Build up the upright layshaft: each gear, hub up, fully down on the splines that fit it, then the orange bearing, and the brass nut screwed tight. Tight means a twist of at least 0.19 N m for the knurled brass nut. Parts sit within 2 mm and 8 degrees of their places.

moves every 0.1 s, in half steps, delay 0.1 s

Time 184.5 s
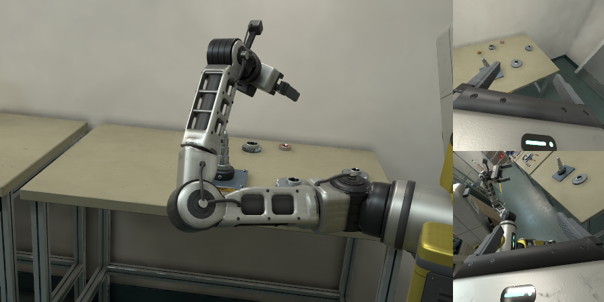C518 R667547527409540514531540586110e730585482 L531558544550540577578518440110e495595461

hold
B500500504
B500500513
B501500526
L498500500 B502500539
R498500502 L498500500 B502500551
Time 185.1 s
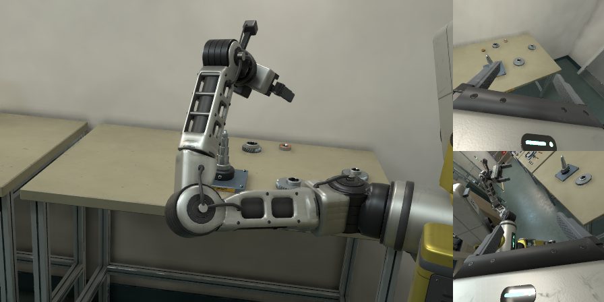C518 R663547530409540509526540588110e729585487 L527558539546540580581518444110e495595457

B502500560
L498500498 B502500566
B502500571
B503500574
B503500574
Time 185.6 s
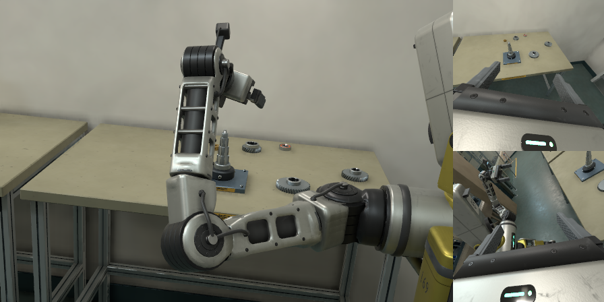C518 R642547542409540487504540592110e718585514 L508558516525540588592518466110e497596430

B503500571
B502501566
B502501559
B502500549
B501500538
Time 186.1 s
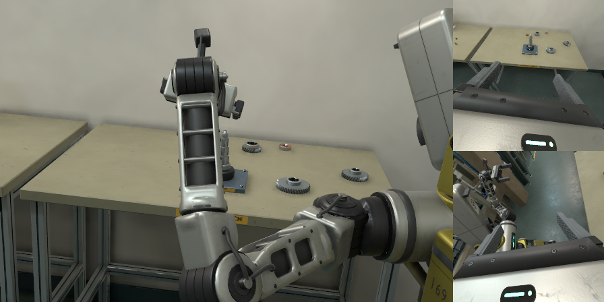C518 R621547547415540466483540590110e698585540 L496558491504540592598518488110e507596402

L502500502 B501500526
B500500514
R502500500 L502500504 B502500507
B507500511
B515500522
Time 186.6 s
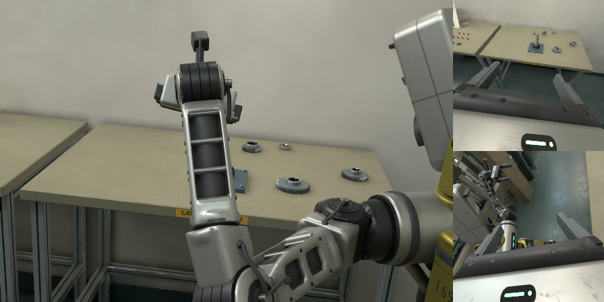C518 R612546548418540458474540588110e690585548 L493558481495540592598518498110e512596394

L498502500 B523500534
B529501544
R498502502 L498500500 B535502553
B540503561
R496500502 B544503568
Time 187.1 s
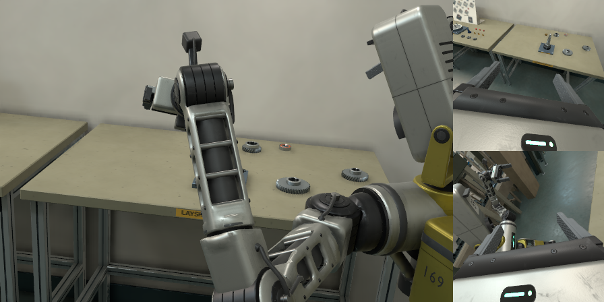C518 R592547561426540446461540583110e672585571 L485558476481540590598518513110e517596393

B547503573
L500500498 B549503576
B550503577
B549504577
B548504575
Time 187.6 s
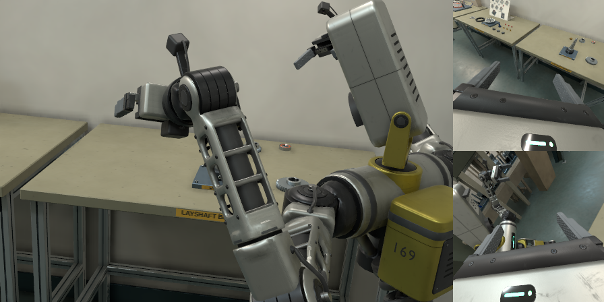C518 R553547576445540427439540568110e628585607 L475558464456540581590518540110e529596393

B546503571
B543502566
B538502559
L500500500 B533502551
B527502542
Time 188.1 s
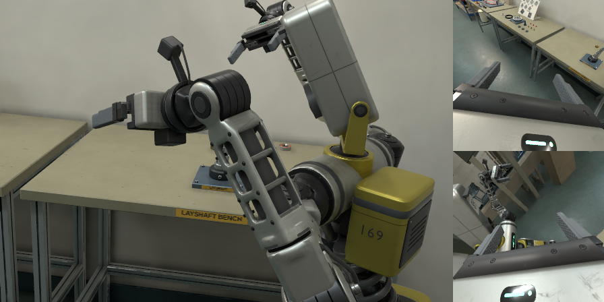C518 R516547579465540415424540551110e579585628 L468558451437540567577518562110e539596396

R502500500 B520501531
L500500500 B513500520
B506500509
R504500500 L500500502
hold
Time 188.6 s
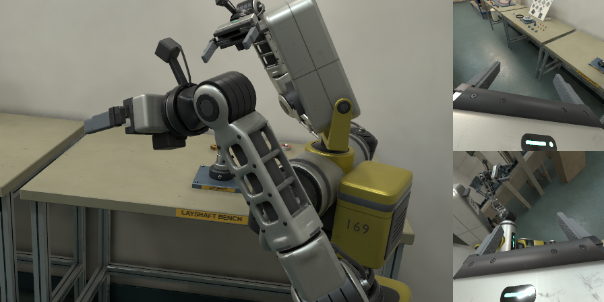C518 R503547578472540413419540544110e558585633 L466558446432540561571518568110e542596398

hold
hold
hold
hold
R504514522500502500500 L478508502
R508528549502504498500 L453518507
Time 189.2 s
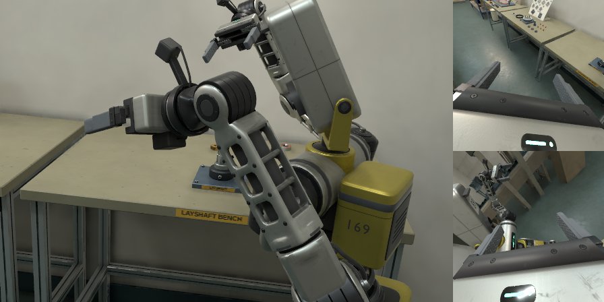C518 R504547578472540413420540544110e558585633 L466558446432540561571518568110e542595398

R511540573504512496500 L433526513
R511550587506522494500 L420532518
R513556595507528492500 L418538528
R511558599509530491500 L417542536
R511558599511532491500 L422544544
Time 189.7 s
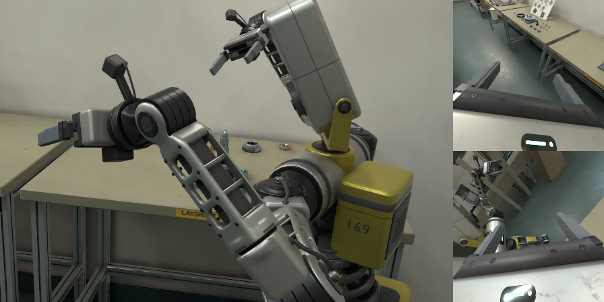C518 R507558598461544419429541557110e571592639 L448566451432540562571517568110e533594397

R513558599511536489500 L428546551500498500500
R513558599511538489500 L435546559500496498500
R513558599511538489500 L441548566498492494500
R512560601511540489500 L449550568497482484500e435476513
R512558601513542489494 L459550571496470476500e412486521
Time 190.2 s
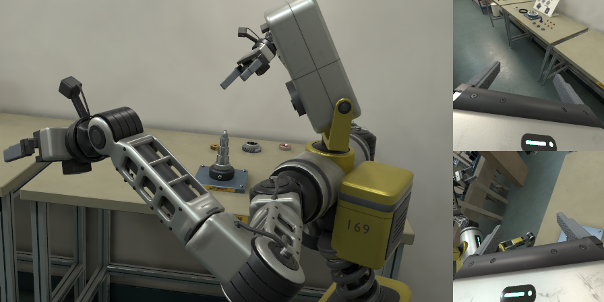C518 R510576628440557444460540583110e588596641 L428580467431543558569515571110e520589398

R513556597513542489500 L471546570494466471500e389506534
R513554595513540489493 L479542567494466471500e372536550
R513552587511536489500 L486540557496466474500e360570574
R512548581509534489500 L492536554498468476500e369574588
R512546579509534491492 L498530556496470476500e390548596
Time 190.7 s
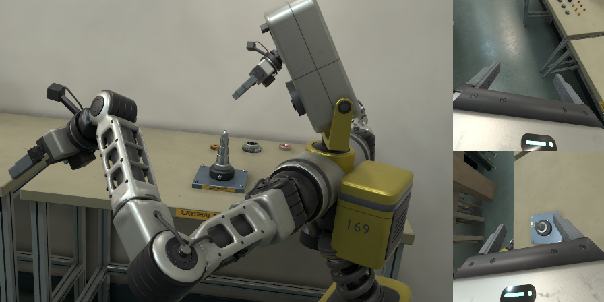C518 R514591654432569475498533595097e600598640 L421592485431563534547503588110e488596410

R515550587511538491500 L505530565494472477500e410524598
R519558598513542489493 L509530567494476479500e429510595
R520560602513542487500 L510524555497484486500e457502563
R521560600513542489496 L509516537e482492531
R521558598511542489500 L505508516e495494508
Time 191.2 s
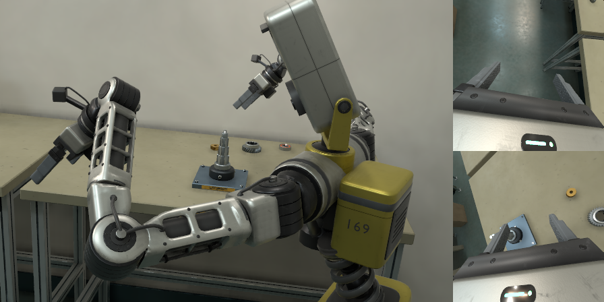C518 R519606680436577508536521591078e605599639 L423599501437576518528500596110e466602434

R521558598511540489500 L502502506e500496500
R519562598511536489500 L500500500500500500500
R521562596511536491500
R519564594511534493500
R519564592511530493500
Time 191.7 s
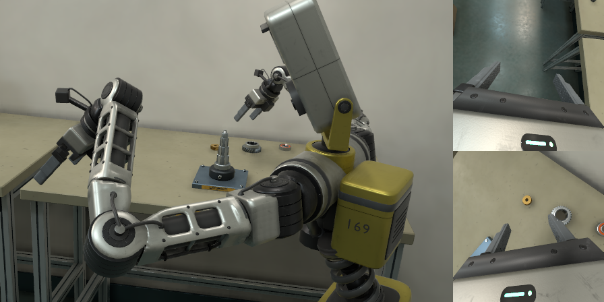C518 R524621704450580533565509576078e602601640 L423600502437576518527500596110e466601435

R518564584509526493500
R515560571506522494500
R508552549504512496500
R504538528
R501520512
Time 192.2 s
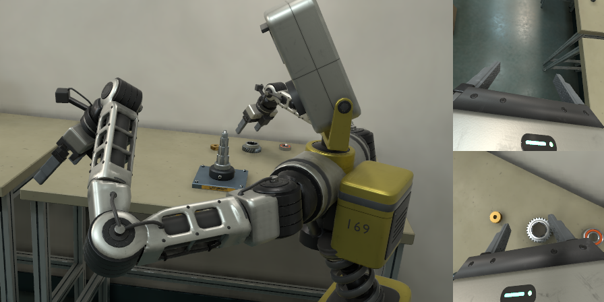C518 R529639725464580548580500560078e591605641 L423600502437576518528500596110e466601435

hold
hold
hold
R512512501500496500500
R522526500500492500500
R520534500500490500500
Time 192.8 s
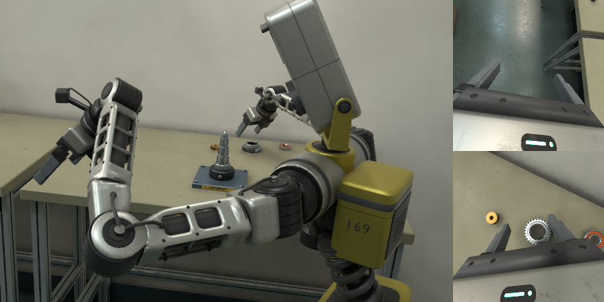C518 R530641726463580548579500561078e591606640 L423600502437576518527500596110e466601435

R512536499500490500500
R504532498
R502524500
R500512500
hold
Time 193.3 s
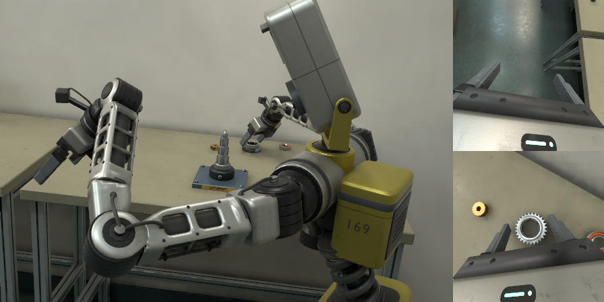C518 R533650726460580546575500566078e594609640 L423600502437576518528500596110e466601435

hold
R500500500500500500460
R500500500500500500460
R500500500500500500460
R500500500498500500490
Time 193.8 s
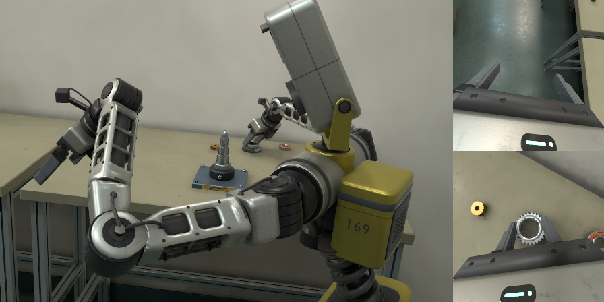C518 R533650726460580546575500566050e594609640 L423600502437576518528500596110e466601435

R498488494498500500490
R495468484500500500490
R488446469
R484430451
R479428436 L500500500
